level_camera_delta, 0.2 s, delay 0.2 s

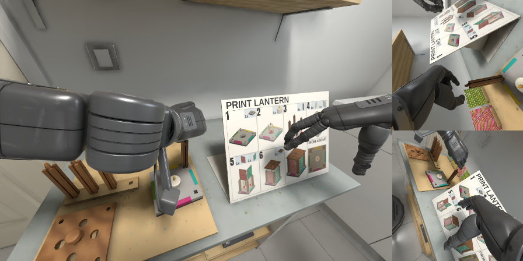R 270 191 193, 0 100 0, -82 0 57, 96, tips 15 -12 123, 21 106 124, 4 106 125, -13 107 122, -28 104 102. L -31 211 291, -31 63 71, -90 6 -44, 15, tips 15 -26 124, 15 -68 125, 6 -44 71, -10 -41 64, -22 -40 58. Base. Head -10 21. Camera 398, 2 58 82, 100 -4 0

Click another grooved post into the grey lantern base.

R500500500500500500500t500500500 L462493488491472482499t500500500i500500501m500500502r500500502l500500500 B500500500
